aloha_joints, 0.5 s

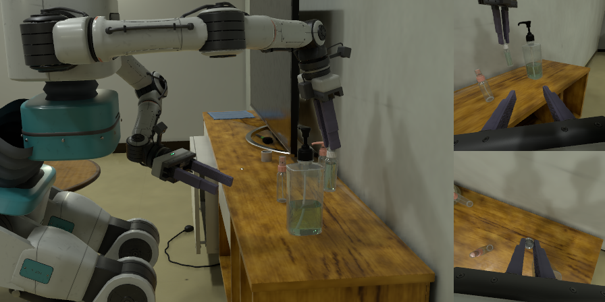R joints 93 6 -96 56 -93 75 39, 633 -26 187, 24 6 -97, 21 -98 0, 19. L joints 42 47 -114 123 122 61 106, 374 43 74, 80 -54 -26, -56 -83 0, 65. Torso joints 75. Camera 277 -1323 485, 8 97 -23, 100 -9 -2
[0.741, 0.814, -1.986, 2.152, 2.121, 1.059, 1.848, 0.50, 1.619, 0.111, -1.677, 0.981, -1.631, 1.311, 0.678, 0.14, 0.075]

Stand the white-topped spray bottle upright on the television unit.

[0.741, 0.814, -1.985, 2.151, 2.120, 1.059, 1.850, 0.50, 1.532, 0.133, -1.710, 0.790, -1.672, 1.232, 0.691, 0.01, 0.075]
